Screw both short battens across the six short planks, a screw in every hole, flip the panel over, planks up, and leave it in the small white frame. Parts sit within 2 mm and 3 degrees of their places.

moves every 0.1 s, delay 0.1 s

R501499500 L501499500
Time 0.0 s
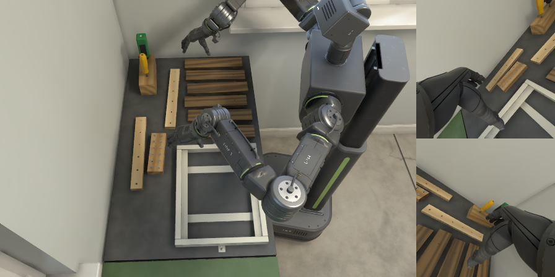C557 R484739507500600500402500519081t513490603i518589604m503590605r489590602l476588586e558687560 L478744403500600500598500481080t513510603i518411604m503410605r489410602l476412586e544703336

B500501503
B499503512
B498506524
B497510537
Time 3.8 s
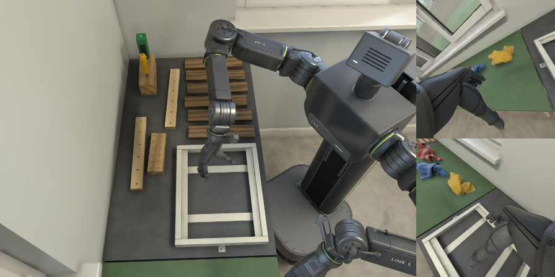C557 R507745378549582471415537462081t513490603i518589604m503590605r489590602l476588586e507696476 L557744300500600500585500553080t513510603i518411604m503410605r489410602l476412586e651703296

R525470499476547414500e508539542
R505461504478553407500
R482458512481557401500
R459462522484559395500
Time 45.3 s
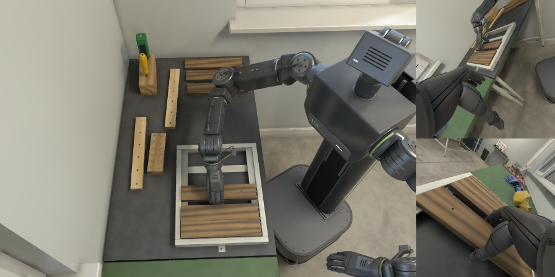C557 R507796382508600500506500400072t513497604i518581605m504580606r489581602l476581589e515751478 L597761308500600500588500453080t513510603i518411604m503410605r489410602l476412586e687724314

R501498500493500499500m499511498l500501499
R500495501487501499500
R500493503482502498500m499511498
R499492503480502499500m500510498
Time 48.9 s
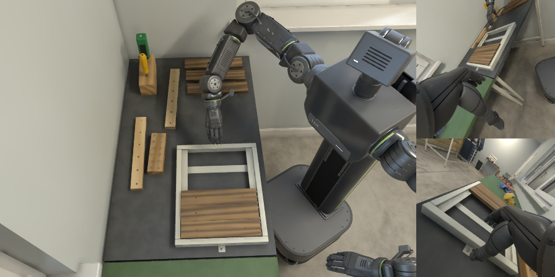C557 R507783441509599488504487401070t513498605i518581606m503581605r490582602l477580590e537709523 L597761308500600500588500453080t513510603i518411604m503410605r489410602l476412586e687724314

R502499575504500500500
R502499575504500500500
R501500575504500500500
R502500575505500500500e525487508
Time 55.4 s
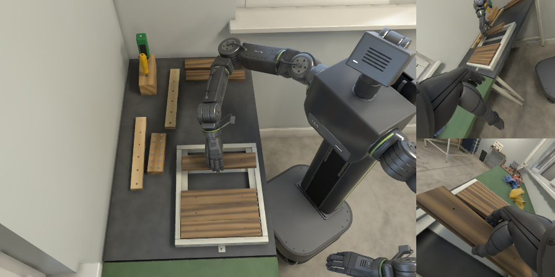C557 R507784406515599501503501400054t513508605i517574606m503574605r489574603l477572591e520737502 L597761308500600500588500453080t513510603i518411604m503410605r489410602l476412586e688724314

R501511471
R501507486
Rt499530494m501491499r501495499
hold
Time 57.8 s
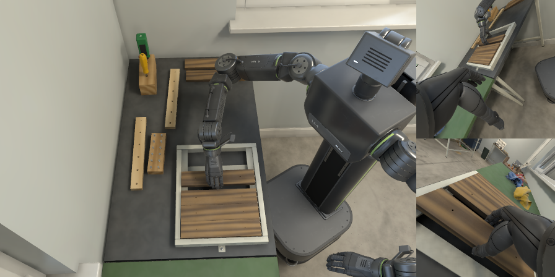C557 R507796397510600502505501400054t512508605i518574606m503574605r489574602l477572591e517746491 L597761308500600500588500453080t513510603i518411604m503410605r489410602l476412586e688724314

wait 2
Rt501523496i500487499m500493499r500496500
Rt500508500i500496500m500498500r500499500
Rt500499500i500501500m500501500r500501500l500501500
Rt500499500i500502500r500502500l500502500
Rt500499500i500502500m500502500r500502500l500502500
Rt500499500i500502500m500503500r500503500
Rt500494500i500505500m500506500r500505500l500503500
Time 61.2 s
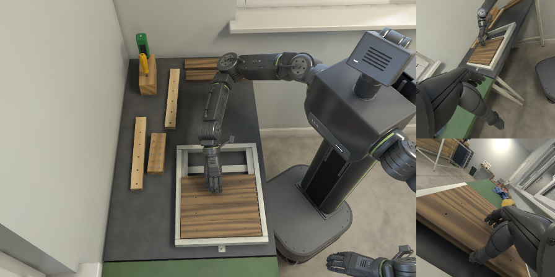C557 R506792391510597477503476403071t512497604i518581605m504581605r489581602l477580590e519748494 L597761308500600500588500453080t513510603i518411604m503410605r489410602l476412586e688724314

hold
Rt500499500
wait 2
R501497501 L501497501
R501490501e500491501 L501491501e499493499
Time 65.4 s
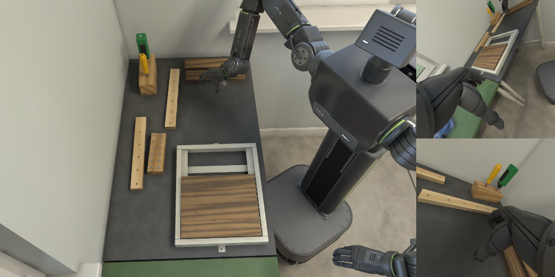C557 R497780498487599493421494561071t512498605i518581605m504581605r489581602l477580590e545680525 L597746308500600500588500453080t513510603i518411604m503410605r489410602l476412586e687709314

R513504546499538497500
R513504546499538497500
R514506546499538497500
R514508547498537497500
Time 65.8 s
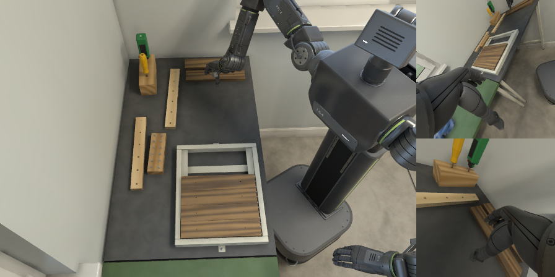C557 R501782512488599497451497587071t512498605i518581605m504581605r489581602l477580590e546678526 L597746308500600500588500453080t513510603i518411604m503410605r489410602l476412586e687709314

R514514549498536497500
R513519550498534497500
R510523543499526497500
R506523534500517498500
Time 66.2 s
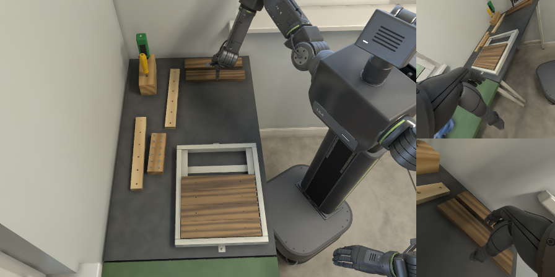C557 R505786527490599498488500599071t512498605i518581605m504581605r489581602l477580590e546679526 L597746308500600500588500453080t513510603i518411604m503410605r489410602l476412586e687709314

R504517521
hold
R502503504500501500500
hold
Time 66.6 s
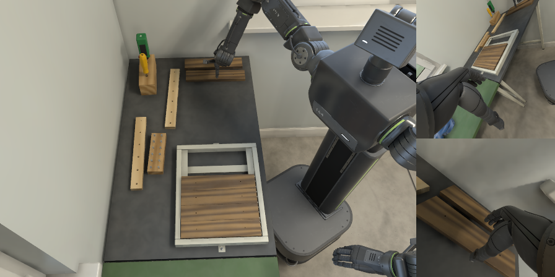C557 R506791534491600499498500600071t512498605i518581605m504581605r489581602l477580590e545683526 L597746308500600500588500453080t513510603i518411604m503410605r489410602l476412586e687709314

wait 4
R500500499
hold
hold
hold
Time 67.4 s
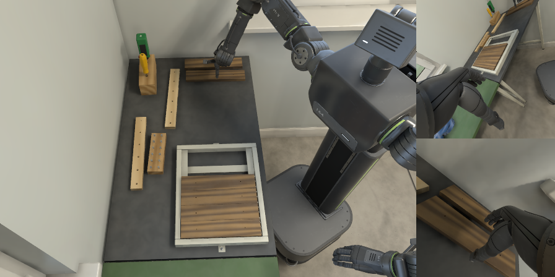C557 R506791534491600499498501600071t512498605i518581605m504581605r489581602l477580590e544683526 L597746308500600500588500453080t513510603i518411604m503410605r489410602l476412586e687709314

R498510500
R496521500
R495528500
R496528500
R498520500
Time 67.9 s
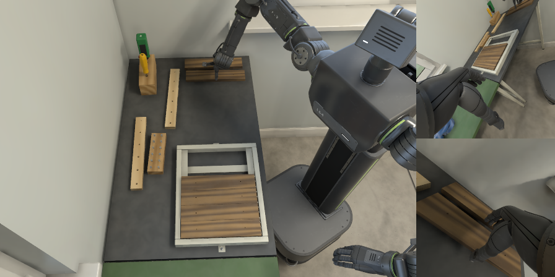C557 R505796534491600499498501600071t512498605i518581605m504581605r489581602l477580590e543688526 L597746308500600500588500453080t513510603i518411604m503410605r489410602l476412586e687709314

hold
hold
hold
hold
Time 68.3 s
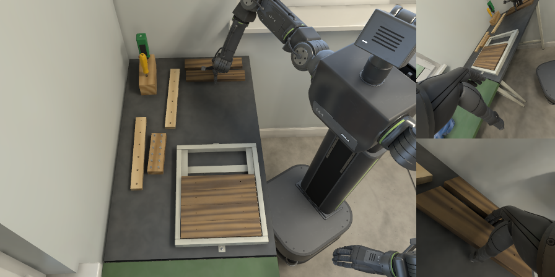C557 R504801534491600499498501600071t512498605i518581605m504581605r489581602l477580590e541692525 L597746308500600500588500453080t513510603i518411604m503410605r489410602l476412586e687709314

Rt501502500i500498500m500497500r500497500l500497501
Rt501507500i500492500m500491500r500491500l500495502
Rt500511500i500489500m500489500r500494500l499495502
Rt500502500i500499500m500501500l499500500
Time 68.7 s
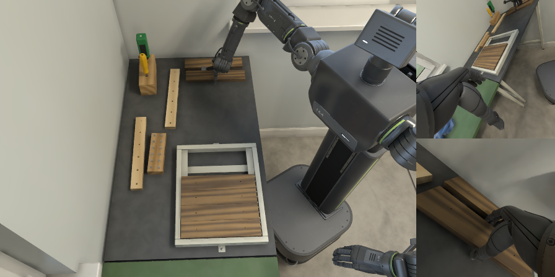C557 R504801534491600499498501600061t513502605i518575606m504575605r489575602l478575592e541692525 L597746308500600500588500453080t513510603i518411604m503410605r489410602l476412586e687709314

Rt500511501i500498501m500501500
Rt501524499i499491501m500497500
Rt502530496i499486500m500493500r500495500
Ri500485499m500493499
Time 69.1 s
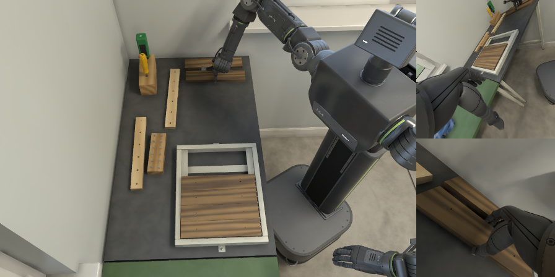C557 R504801534491600499498501600055t513508606i517575606m504576605r489576602l477574592e541692525 L597746308500600500588500453080t513510603i518411604m503410605r489410602l476412586e687709314

R501498500t502528494i500482498m500490499r501493500l500499500
R501487500t501528494i500481498l500498500
R500473499
R499456493500496500500t500530494i500483499m500492499l499501499
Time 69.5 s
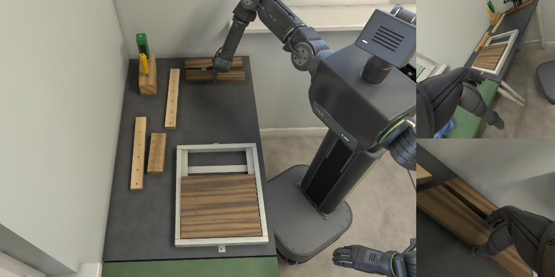C557 R504800534491600499498501600054t514507605i518574606m503574605r490574602l478571593e541692526 L597746308500600500588500453080t513510603i518411604m503410605r489410602l476412586e687709314

R498446483500491500500
R497452465500482500500l499504499
R495465448500474500500
R492481435500468501500
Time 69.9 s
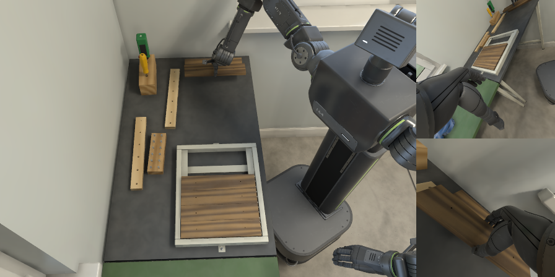C557 R503785528491600498487500599054t513507605i518574606m503574605r490574602l477572593e546681526 L597746308500600500588500453080t513510603i518411604m503410605r489410602l476412586e687709314

R491491430499464501500
R490497427499463501500
R491499427499462501500
R491499426499462501500
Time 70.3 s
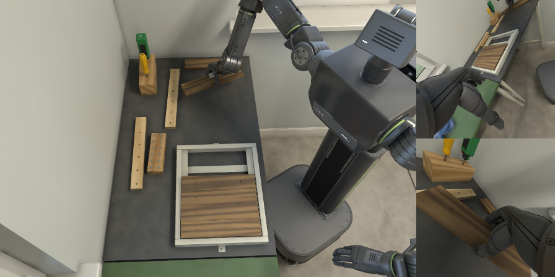C557 R500782507492600495452500588054t513507605i518574606m503574605r490574602l477573592e545680526 L597746308500600500588500453080t513510603i518411604m503410605r489410602l476412586e687709314

R491499427499462501500
R492499429499462501500
R494499433498462501500
R496499438498462501500
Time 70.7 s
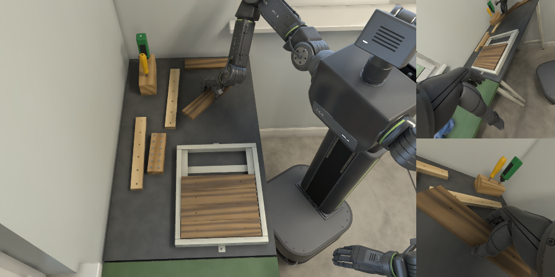C557 R498782484494600492421500561054t513507605i518574606m503574605r490574602l477573592e541687525 L597746308500600500588500453080t513510603i518411604m503410605r489410602l476412586e687709314

R498500443498462500500
R500500448499462500500
R502500452499463500500
R503499455499462500500t499530494m501492499r500495500
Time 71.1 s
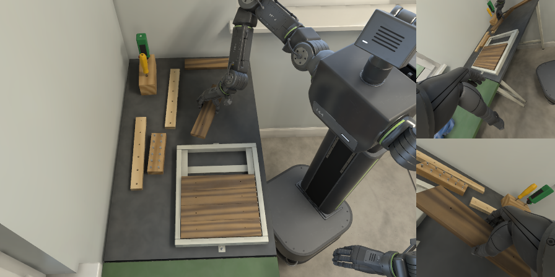C557 R497782464499599489402501520054t513507605i518574606m503574605r490574602l477573592e538694524 L597746308500600500588500453080t513510603i518411604m503410605r489410602l476412586e687709314

R504499457499462500500
R504499459498462500500
R505500461498462500500
R505500463498462500500
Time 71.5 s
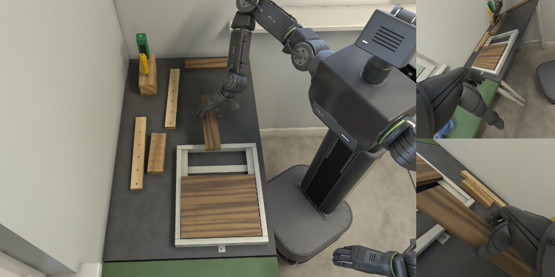C557 R498782453503599489401501485054t512507605i518574606m504574605r489574602l477573592e537697523 L597746308500600500588500453080t513510603i518411604m503410605r489410602l476412586e687709314

R506500464498462500500
R507499465498462500500
R507499466499463500500
R507499468499463500500
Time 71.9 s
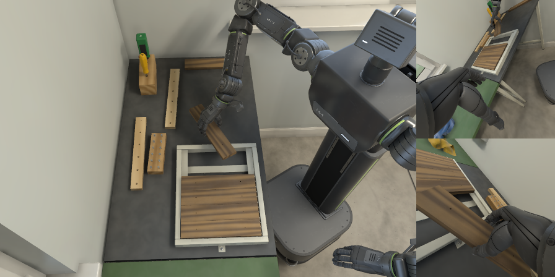C557 R500782440508599490418501443054t512507605i518574606m504574605r489574602l477573592e534702522 L597746308500600500588500453080t513510603i518411604m503410605r489410602l476412586e687709314

R507500469499463500500
R508500468498462499500
R508500468498462500500
R509500467498462500500
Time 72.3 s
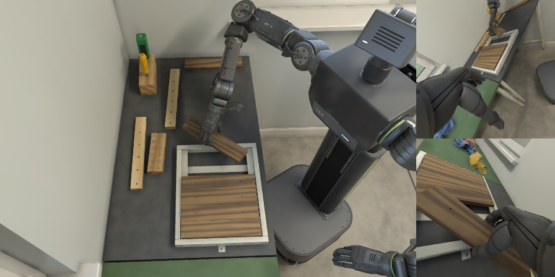C557 R502782432512599493443502418054t512507605i518574606m504574605r489574602l477573592e532708519 L597746308500600500588500453080t513510603i518411604m503410605r489410602l476412586e687709314

R509502466499462500500e482530476
R510505463499463500500e480533470
R509507462499464500500e479534465
R509510464499471500500e482533465
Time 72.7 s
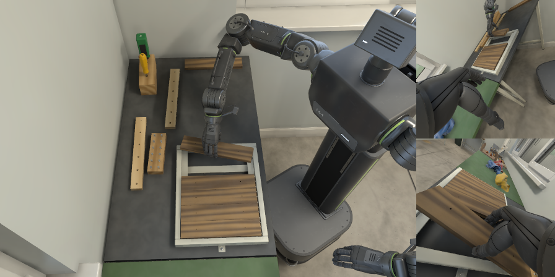C557 R505784421514599498479501402054t512507605i518574606m504574605r489574602l477573592e527717513 L597746308500600500588500453080t513510603i518411604m503410605r489410602l476412586e687709314

R507512469499479500500e486528469
R504510479499488500500t502530494m500492499e491519478
hold
L501499501
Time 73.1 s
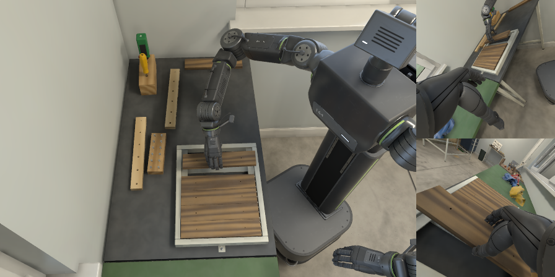C557 R507787412515599500502500400054t512507605i518574606m504574605r489574602l477573592e522726503 L597746308500600500588500453080t513510603i518411604m503410605r489410602l476412586e688709314

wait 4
R501499501
hold
hold
R500506503500499501500
R500512504501498502500
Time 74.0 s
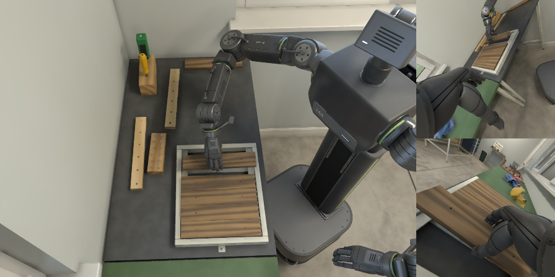C557 R507787411515599500503500400054t513507605i518574606m504574605r489574602l477573592e522727502 L597746308500600500588500453080t513510603i518411604m503410605r489410602l476412586e687709314

R500516504
R500515503
R496511502
R494507501500500501500
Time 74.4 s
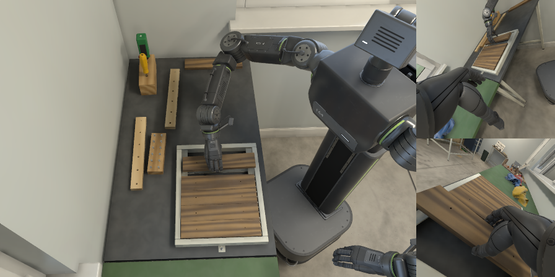C557 R506792412513599501505501400054t513507605i518574606m504574605r489574602l477573592e522729501 L597746308500600500588500453080t513510603i518411604m503410605r489410602l476412586e687709314

R495507501500500504500
R498509501500500506500
R501508500500500506500
hold
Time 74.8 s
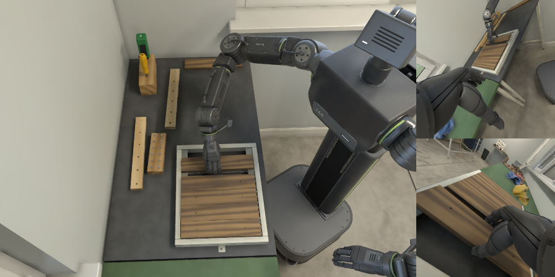C557 R505795412509600501505501400054t513507605i518574606m504574605r490574602l477573592e523730501 L597746308500600500588500453080t513510603i518411604m503410605r489410602l476412586e687709314

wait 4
R500500501t500523497i500487500m500494500r500496500
Rt500508500i500496500m500498500r500499500l500501500
Rt500499500i500501500m500501500r500501500
Rt500499500i500501500m500501500r500501500l500501500
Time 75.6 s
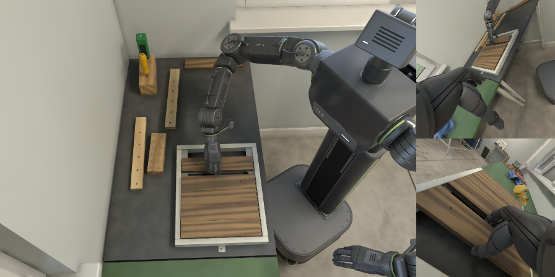C557 R505796412507600501505501400056t513506605i518574606m504575606r490574602l477574592e523730501 L597746308500600500588500453080t513510603i518411604m503410605r489410602l476412586e687709314

Rt500499500i500502500m500502500r500502500l500502499
Rt500498500i500502500m500502500r500503500l500503499
Rt500493500i500505500m500505500r500506500l500506498
Rt499493500i500505500l499507498
Ri499503500
Ri499500500m499503500
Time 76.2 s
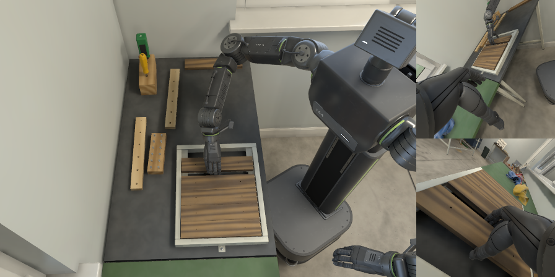C557 R505796412507600501505501400068t513499605i518581606m504578606r489581602l477579590e523730501 L597746308500600500588500453080t513510603i518411604m503410605r489410602l476412586e687709314

Rt500500499m499503499l500502499
Rm499504499
R501499500499500500500
R501497502493500499500
R501494503486500498500m500504500
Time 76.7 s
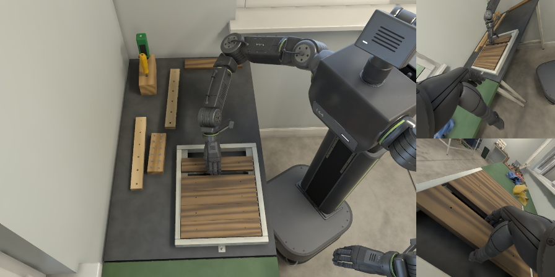C557 R505796412507600501505500400070t513498604i517581606m503580605r489581602l477579590e523730501 L597746308500600500588500453080t513510603i518411604m503410605r489410602l476412586e687709314

R500493505480501498500
R500492505479501498500m500499500
R499494497484501499500m500498500
R499496489
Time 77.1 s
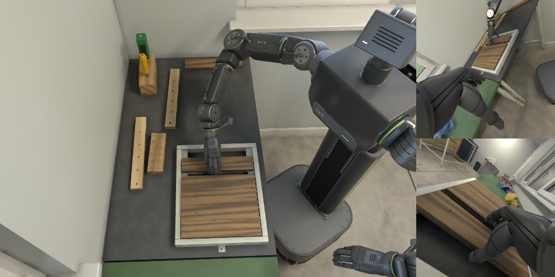C557 R505793412510597480504479402071t513498604i517581606m503582605r489582602l477579590e527729506 L597746308500600500588500453080t513510603i518411604m503410605r489410602l476412586e688709314

R499498481
R500499480m500499500l499502499
R499500485
R498499490t499501501
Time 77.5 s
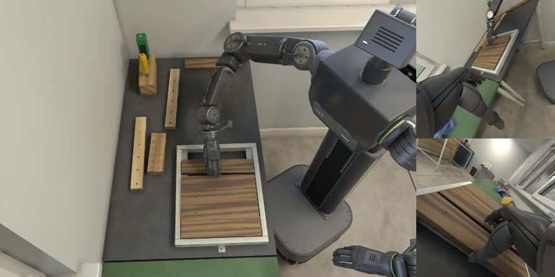C557 R505793407510597477504476403072t513497604i517581606m503581605r489582602l477579590e526732504 L597746308500600500588500453080t513510603i518411604m503410605r489410602l476412586e687709314

hold
Rt499502501
hold
hold
R500486506500502500500t499503500
